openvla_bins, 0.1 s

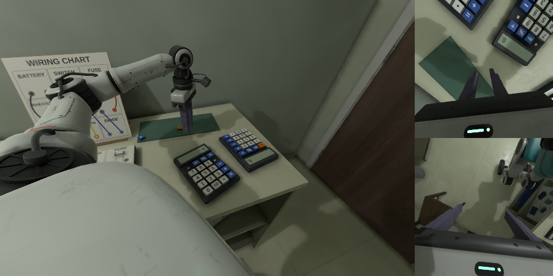R 444 240 -113, 0 76 64, -66 -48 57, 128. L -80 -49 629, 0 77 64, -23 62 -75, 35. Base. Head 49 40. Camera 436, 0 -77 -64

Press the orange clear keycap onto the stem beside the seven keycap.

128 128 128 128 128 128 255 119 123 140 128 119 120 70 128 128 128 128 128
